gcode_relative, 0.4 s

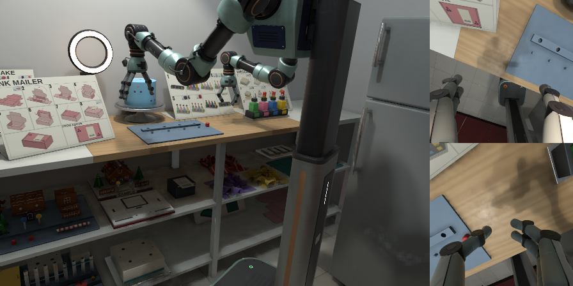R 513 -359 124, -3 -3 -100, -72 -70 4, 32, tips 0 -25 146, 12 24 146, -12 24 147. L 590 197 220, 0 0 -100, 0 -100 0, 126, tips 0 75 145, 12 -74 147, -12 -74 147. Base. Camera -432 1061 466, 55 -77 -32, -80 -60 6

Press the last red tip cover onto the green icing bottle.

T1 G91 G1 X19.7 Y95.4 Z-33.6 A0.4 B0.3 C0.4 S32.0
T2 G91 G1 X0.1 Y0.4 Z-0.1
